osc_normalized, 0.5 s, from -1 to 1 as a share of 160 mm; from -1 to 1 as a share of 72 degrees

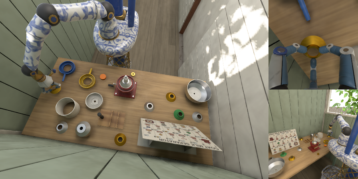R 521 -336 56, 0 0 -100, 77 64 0, 36, tips 0 -27 133, 22 13 132, -22 13 132. Base. Camera 800 271 942, -39 0 -92, -16 99 6

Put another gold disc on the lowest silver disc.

[-0.124, 0.610, 0.309, 0.000, 0.000, 0.000, 0.71, 0.000, 0.025, -0.013, -0.024, -0.012, -0.016, 0.022, -0.018, -0.014, 0.000, 0.000, 0.000]
